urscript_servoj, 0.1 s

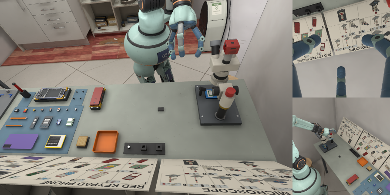R joints 21 -7 137 -79 14 51, 396 -224 1143, 52 -49 -70, 85 17 50, 79, tips 0 -47 146, 41 24 146, -41 24 147. Torso joints 311. Base. Camera 682 -597 1514, -52 33 -79, 67 74 -13
servoj([0.3709, -0.1257, 2.3891, -1.3846, 0.2509, 0.8960])
rq_move(113)
set_thumb([0.000, -0.047, 0.146])
set_index([0.041, 0.024, 0.146])
set_middle([-0.041, 0.024, 0.147])
set_torso([0.311])
set_base([0.000, 0.000, 0.0000])

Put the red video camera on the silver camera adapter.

halt
